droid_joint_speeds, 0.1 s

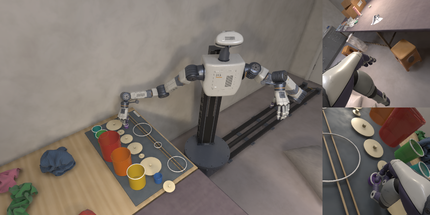R joints -29 35 76 76 64 -80 -50, 152 -738 37, -4 6 -100, 96 -29 -6, 0, tips 17 36 107, 19 54 108, 7 44 64, -10 42 57, -22 42 52. L joints 55 53 -23 135 64 -113 53, 440 250 342, 0 0 -100, -100 0 0, 96, tips 15 12 123, 21 -106 124, 4 -106 125, -13 -107 122, -28 -104 102. Torso joints 681. Base. Camera 1499 -494 1253, -78 2 -62, 4 100 -2

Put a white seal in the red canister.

[0.00, 0.00, 0.00, 0.00, 0.00, 0.00, 0.00, 0.93, 0.000, 0.019, -0.011, 0.000, 0.000, 0.000, 0.000, -0.010, 0.040, 0.000, 0.000, 0.040, 0.010, -0.010, 0.040, 0.00, 0.00, 0.00, 0.00, 0.00, 0.00, 0.00, 0.00, 0.000, 0.000, 0.000, 0.000, 0.000, 0.000, 0.000, 0.000, 0.000, 0.000, 0.000, 0.000, 0.000, 0.000, 0.000, 0.000, 0.000, 0.000, 0.00]
